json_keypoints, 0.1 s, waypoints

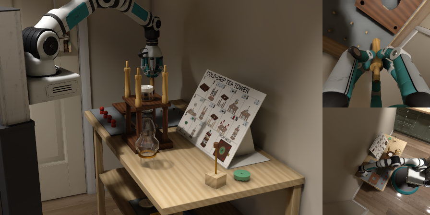R 727 211 174, 0 0 -100, 60 80 1, 17, tips 0 -16 146, 15 -5 146, 9 14 146, -10 13 146, -15 -5 146. Base. Camera -580 -1522 715, 59 75 -31, 79 -62 0
{"arm": {"points": [727.3, 210.5, 294.3, 716.6, 196.4, 174.2, 738.4, 225.7, 174.4], "thumb": [0.0, -15.9, 145.7], "index": [15.5, -5.5, 146.1], "middle": [9.5, 13.7, 145.9], "ring": [-9.7, 13.1, 146.0], "little": [-15.2, -4.8, 145.6]}, "base": [0.0, 0.0, 0.000]}

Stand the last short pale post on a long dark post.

{"arm": {"points": [703.0, 177.9, 328.0, 695.9, 169.1, 208.0, 708.5, 186.6, 207.9], "thumb": [0.0, 1.8, 134.7], "index": [-9.1, 3.2, 128.6], "middle": [-4.7, -8.2, 128.9], "ring": [6.3, -8.3, 128.4], "little": [7.9, 3.2, 130.5]}, "base": [0.0, 0.7, 0.000]}
